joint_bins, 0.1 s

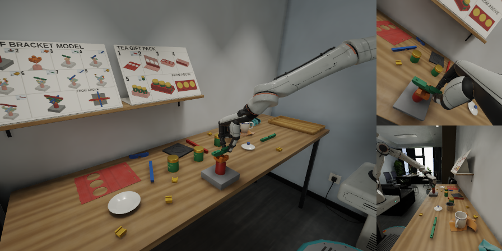R joints -47 19 102 -54 43 64, 555 423 154, 1 4 -100, 100 4 2, 1, tips 22 51 177, 23 83 179, 10 64 89, -15 61 79, -31 60 72. Torso joints 478. Base. Camera 16 998 536, 78 -52 -34, -56 -83 -1

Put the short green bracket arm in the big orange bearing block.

128 129 128 128 127 129 1 128 128 128 128 128 128 128 128 128 128 128 128 128 128 128 128 128 128 128
